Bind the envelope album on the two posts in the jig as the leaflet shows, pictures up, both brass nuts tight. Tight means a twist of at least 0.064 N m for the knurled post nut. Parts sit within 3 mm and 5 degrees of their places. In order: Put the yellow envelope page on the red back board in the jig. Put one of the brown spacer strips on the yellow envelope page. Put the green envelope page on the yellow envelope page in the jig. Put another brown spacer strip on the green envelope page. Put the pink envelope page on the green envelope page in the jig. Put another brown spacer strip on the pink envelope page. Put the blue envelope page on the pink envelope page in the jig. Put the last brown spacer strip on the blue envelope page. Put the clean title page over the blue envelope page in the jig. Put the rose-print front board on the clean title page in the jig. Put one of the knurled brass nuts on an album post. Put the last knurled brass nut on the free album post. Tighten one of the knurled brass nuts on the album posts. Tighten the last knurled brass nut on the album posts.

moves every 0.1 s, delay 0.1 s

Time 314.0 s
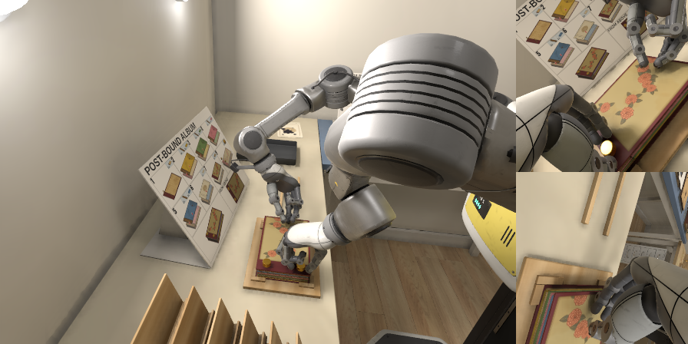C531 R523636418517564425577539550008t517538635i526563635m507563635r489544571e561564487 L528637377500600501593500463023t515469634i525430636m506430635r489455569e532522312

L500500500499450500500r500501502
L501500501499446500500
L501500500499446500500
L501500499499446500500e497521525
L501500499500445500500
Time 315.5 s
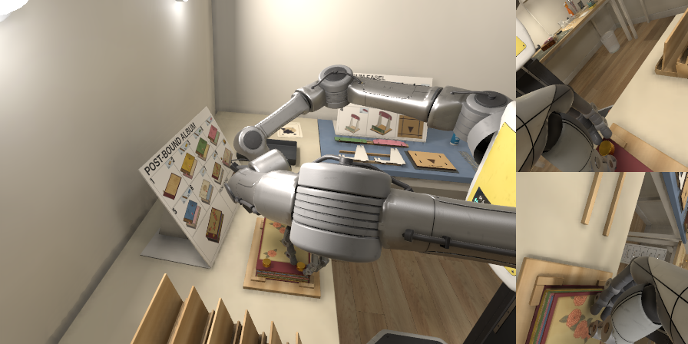C531 R523636418516564425577539550008t517538635i525562636m507563635r489544571e561564487 L528637378500600499418500557022t515469634i525431636m507430635r489456572e524553321

L499499499501458500500t501496500i500506500m500504500
L500499499501470499500t501497500i500506500m500505500
L500500499502488499500t500499500i500502500m500501500
Ri503511502 L500500499501504500500t501493498i499503498m499503498r500500498
L500500500500516500500t501486496i498506497m499506497r500500497
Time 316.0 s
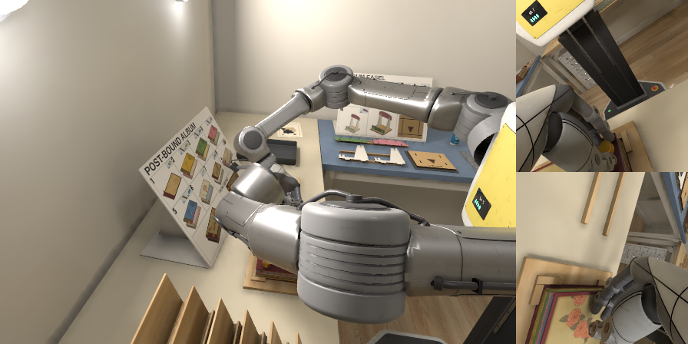C531 R523636418516564425577539550008t517538635i526563636m507563635r489544571e561564487 L528637377500600500400500498014t516466634i526436636m507434636r489456572e524555306

L500500500500527500500t501483494i498508496m499507496r500500497
L501500500501540500500t501484495i499509497m500508497r500500497
L501499500500550501500t501485495m500508497r500500497
Ri502510503 L501499500499553501500t501485495r500500497e505486540
L501499499499553501500t501485495i498507498r500500497
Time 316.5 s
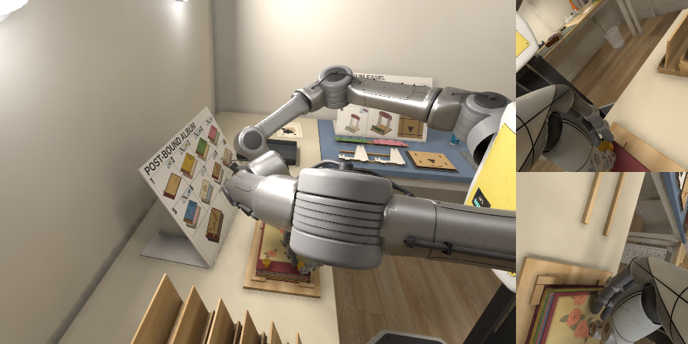C531 R523636418517564425577539550008t517538635i526563635m507563635r489544571e561564487 L528637378500600501421499562010t516463634i526438635m507436635r489456567e524553319

L501499499499553501500t501485495r500499497
L501499499499554501500t501484495r500499497
L501499498499554501500t501484495r500499497
L501499498499553500500t501484495
L501499498499553500500t501484495r500499498e506477505
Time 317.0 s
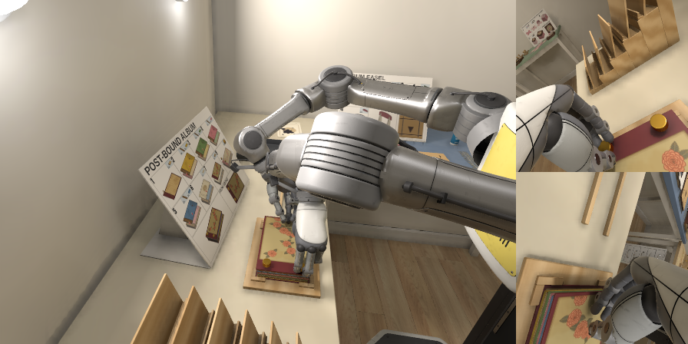C531 R523636418517564425577539550008t517538635i525562635m507563635r489544571e561564487 L528637378500600501500499600010t516464634i525438635m507436635r489455562e527544332

L501499498500553501500t501484495i499506498
Ri503511502 L501499498500553501500t501484495r499498499
L500499498500554501500t501484494
L500498498500553501500t500484494m500506497
Ri503511503 L500499498500553500500t500484495e503480473
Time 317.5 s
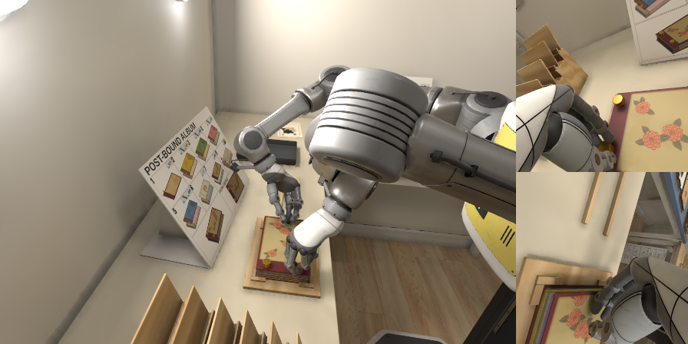C531 R523636418517564425577539550008t517538635i526563635m507563635r489544571e561564486 L528637378500600501590500544010t516464634i525439635m507437635r489453560e530532329

L499499498500553500500t500483495
L500498497500550501500t500484495
L500498497500541501500t500482494i499505498m500505498
L499499498501530500500t500489497i499504499m500504499
L499499498501518500500t500498500i500501500m500501500e503494485
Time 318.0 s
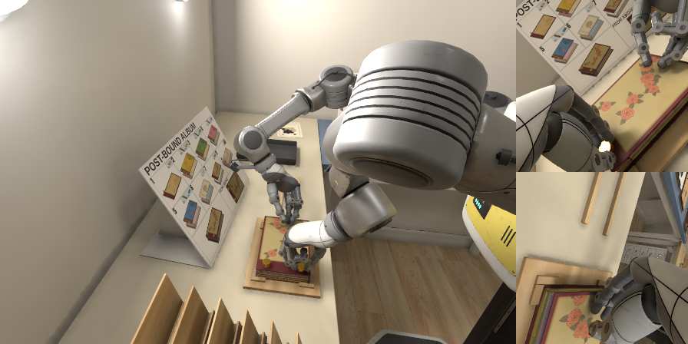C531 R523636418516564425577539550008t517538635i526563635m507563635r489544571e561564487 L528637378500600499591500459010t516464634i526439635m507437635r488453560e531523313

L499498498501509500500t500501500i499500500m500500499
Li500500499
L500499498500501500500t500500499i500499499m500499499
Lt500500499m500498500
Ri502511503 Lt500503500i499497500m500496501
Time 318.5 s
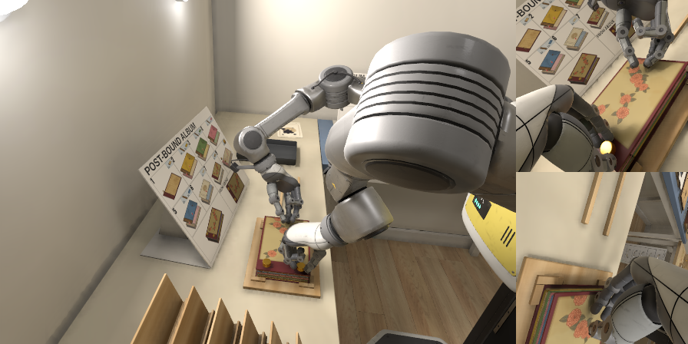C531 R523636418517564425577539550008t517538635i526563635m507563635r489544571e561564487 L528637378500600500585500448015t516467634i526436635m507436634r488453560e532521309

Lt499504500i499497500
L500500499500499500500t500503500i499497500
L501500499500497500500t500501500i500499500m500499500
Ri503511502 L501499500500491500500t500499500i500497500m500498500r500502505
L501499500500483500500r501503507
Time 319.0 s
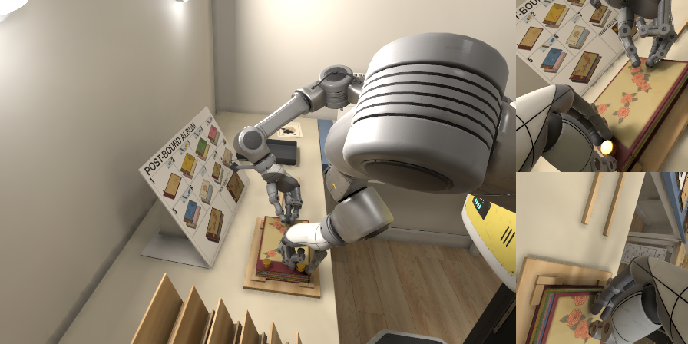C531 R523636418517564425577539550008t517538635i525563636m507563635r489544571e561564487 L528637377500600500587500451022t515470634i525433635m507432635r488453560e532521309

L501500500500470500500r501503507
L500500500500456500500r500501506e495515534
L501500500500448500500
L501500500499446500500r500500503
L501501500499445500500
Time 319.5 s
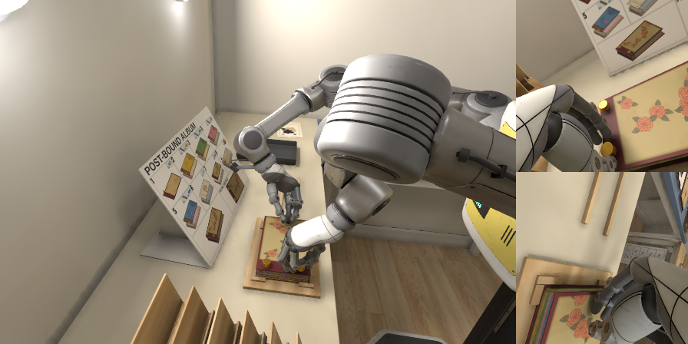C531 R523636418517564425577539550008t517538635i526563635m507563635r489544571e561564486 L528637377500600501597499523023t515469634i525430635m507430635r489456570e530527322

L501500500499445500500e498522526
L501500499499446500500
L501500500500446500500
L500501500500446500500
L500500499500446499500
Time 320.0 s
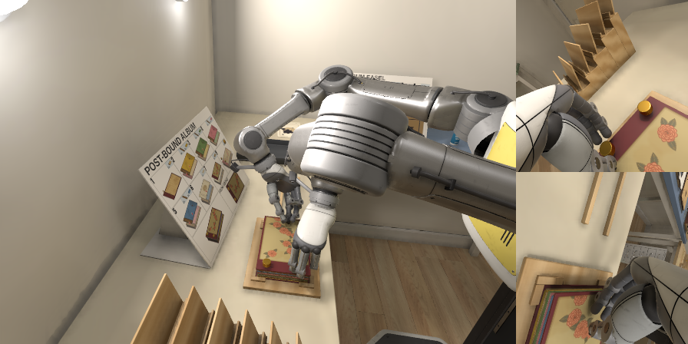C531 R523636418516564425577539550008t517538635i526563635m507563635r489544571e561564486 L528637378499600501530500596023t515469634i525430635m507430635r489456571e528539333

L500500499500445499500
L500500498500445500500
L500501498501446500500e494518478
L500501499501446500500i501499500
L500500499501445499500t500497500i501502500m500503500
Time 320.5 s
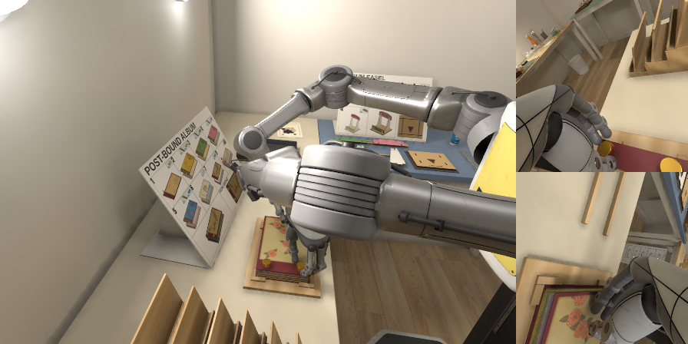C531 R523636418517564425577539550008t517538635i526563635m507563635r489544571e561564487 L528637378499600500433500574023t515469634i525430635m507430635r489456571e525551326

L500499498501445499500t501496500i500504500m500504500
L499500498501452500500
L500500499501462500500t501497500i500504500m500504500
L500500499501477500500t500497500i500504500m500499500
L500500499501495500500t500499500i500504500
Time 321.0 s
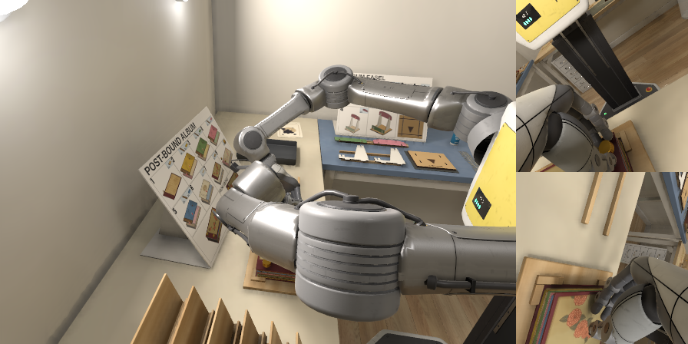C531 R523636418517564425577539550008t517538635i526563635m507563635r489544571e561564487 L528637377500600499400500498015t516466634i526435635m507434635r489456571e524556307

Ri503510502 L500500500501510500500t500502500i500504500m500499500
L500500500501520500500t500497499i500501499m500503499
L500499500500532500500t501490497i499503498m500506498r500500498
L500499500500545500500t501484495i498506497m499508497r500500497e501494540
Ri502510503 L501500500500552500500t501484495i498508497m499508497r500500497
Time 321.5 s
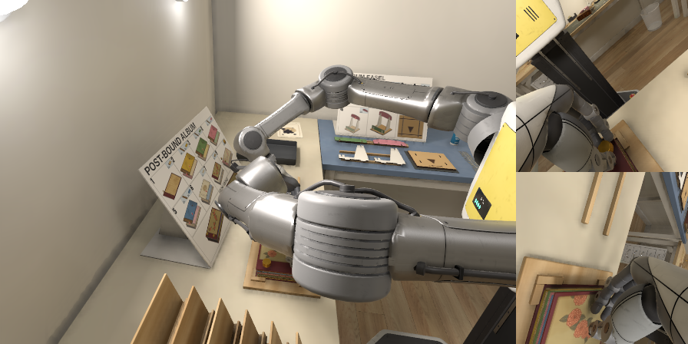C531 R523636417517564425577539550008t517538635i526563635m507563635r489544571e561564487 L528637377500600501406500534012t516464634i526436635m507434635r489456570e523556312

L501499500499553501500t501485495r500500497
L502499500499553501500t501485495i499507498r500500497
L502499500499553501500t501485495r500500497e507480527
L502499499499554501500t501485495r500499497
L502499499499554501500t500485495i499505498r500499497
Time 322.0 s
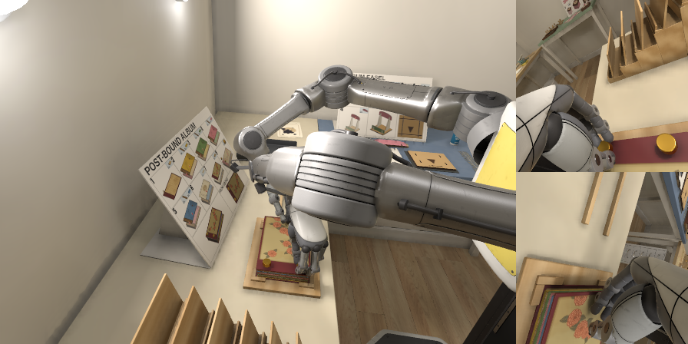C531 R523636418517564425577539550008t517538635i525563635m507563635r489544571e561564487 L528637378500600501468499595010t516463633i525438634m506435635r489456566e526548329

L501498498499553500500t500485495r500499497
L501498498500553500500t500485495r500499497
L501499498500553501500t500484495i499504499
L501499497500553501500t500484495r500499499
Ri503510503 L501498497499553501500t500484495r500499499e503477482
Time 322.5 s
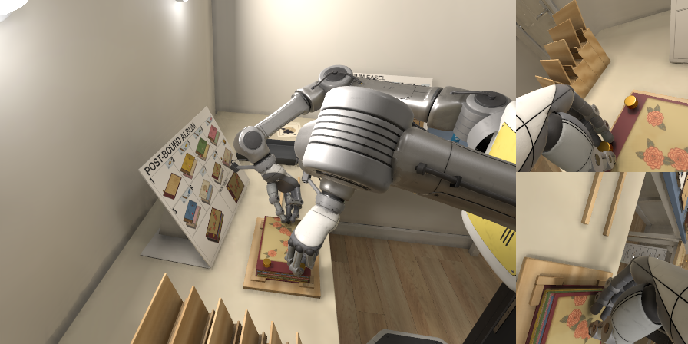C531 R523636418517564425577539550008t517538635i525562635m507563635r489544571e561564487 L528637378500600501571499570010t516464634i525438634m506436635r489455561e528537331

L500499497499554501500t500484495
L500499497500554500500t500484495e503480469
Ri503511502 L499499496500553500500t500484495m500505498
L499499496500546500500t500484495
L499498497501536500500t500484495
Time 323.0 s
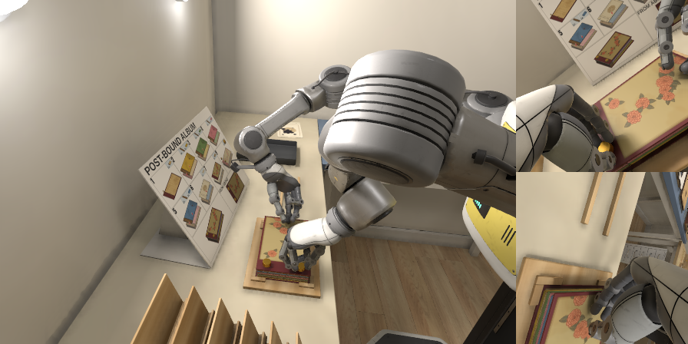C531 R523636418516564425577539550008t517538635i526562636m507563635r489544571e561564486 L528637378500600499598499479011t516464634i525438635m506436634r489454560e530526318

L499499497501525501500t500493498i500502499m500502499
L498499497501514501500t500501500i500501500m500501500
L498499497500506500500i499500500m500499500
Ri503511502 L499499498500502500500i499499500
Lt500500499m500498500
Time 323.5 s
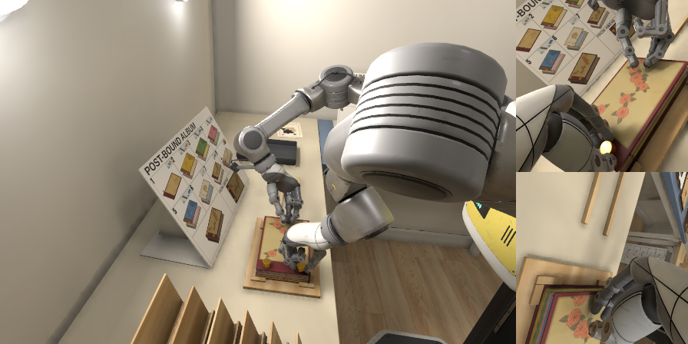C531 R523636418517564425577539550008t517538635i526562635m507563635r489544571e561564486 L528637378500600500586500448014t516467634i526437635m506436635r489454560e532523308

Li500499500m500498500
Lt500502500i500498500m500497500
Ri502510503 Li500497499
L500499499500498500500i500498499
L500499499500495500500i500497500m500499500r500501504e500500505
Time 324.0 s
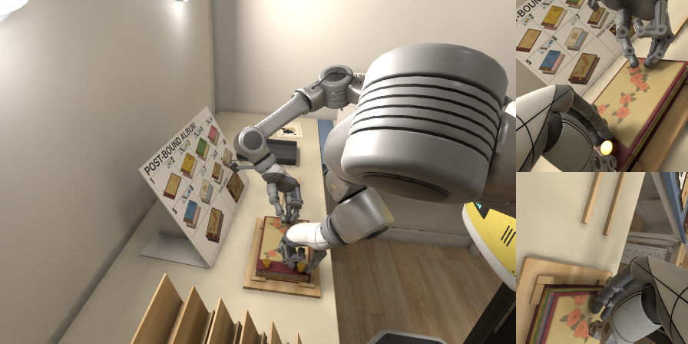C531 R523636417517564425577539550008t517538635i526563635m507563635r489544571e561564486 L528637377500600500586500448020t515469634i525434634m506432635r489454560e532523308

L501500500500488500500i500497501m500499500r500503506e498503509
L501500500500478500500m500498500r500502508
L501500500500464500500r500501506e496511528
L501500500500452500500r500500505
L501500500500447500500m501500501
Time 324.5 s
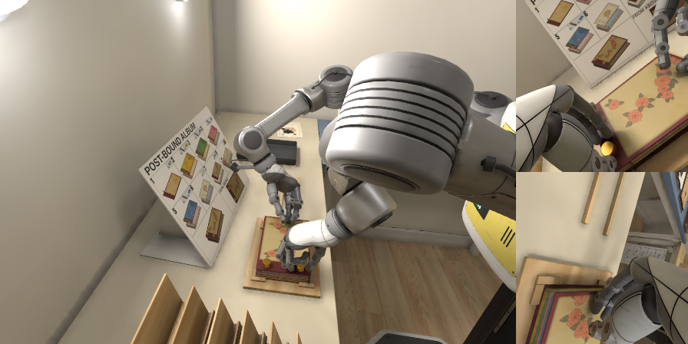C531 R523636418517564425577539550008t517538635i525563635m507563635r489544571e561564487 L528637377500600501600500491023t515469634i525431635m506430635r489456569e530525315

L501500500499446500500e497520534
L501500499499446500500
L501500500499446500500
L501500499500445500500i500499500
L500500499500445499500
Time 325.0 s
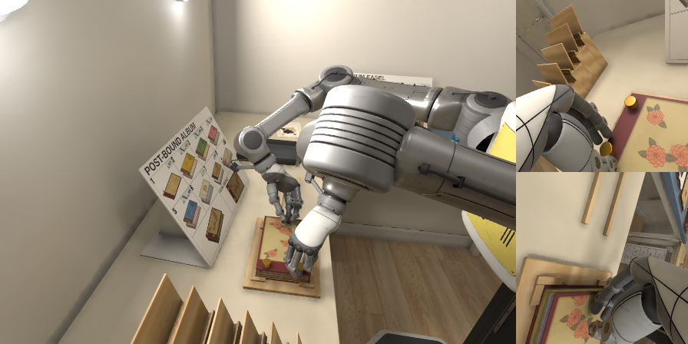C531 R523636418517564425577539550008t517538635i525563635m507563635r489544571e561564487 L528637378500600501559500580023t515469634i525431635m507430636r489456571e529536331

L500500499500446499500
Ri503510503 L500501499500446500500e495523497
L500501499500445500500
L500500499500445499500
Ri503511502 L500500498501445499500
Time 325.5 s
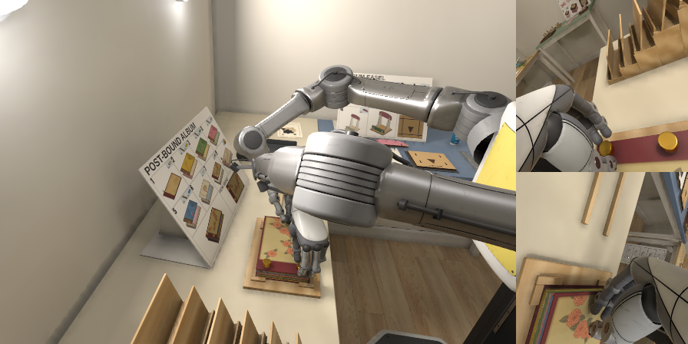C531 R523636418516564425577539550008t517538635i526562636m507563635r489544571e561564487 L528637378500600500461500592023t515469634i525430635m507430636r489456571e526549330

L500501498501446500500t500498500i500501500m500503500
L500500499501445500500t501495500i500504500m500506500
L500500499501447500500e498509460
L500500499501456499500t501496500i500504500m500506499
L500500499501467499500t501496500i500504500m499501499
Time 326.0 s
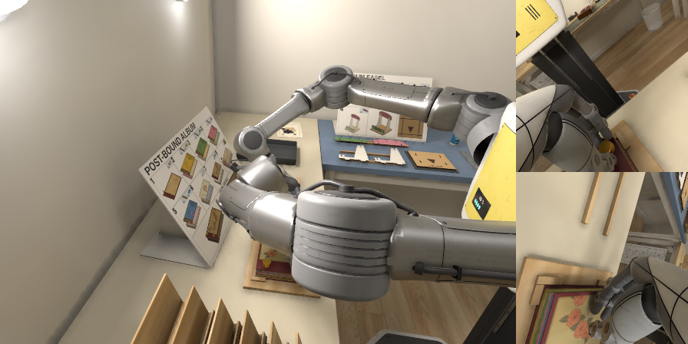C531 R523636418517564425577539550008t517538635i526562635m507563635r489544571e561564487 L528637378499600499401500517016t516466634i525433635m507434636r489456571e523556312

Lt500501500i500504500
L500500499501501500500t500499500i500501500m500502499
L500500499501514500500t501493498i500502499m500505498
L500499499501525500500t501487496i499505498m500507497r500500497
L500499500500538500500t501488496m499508497
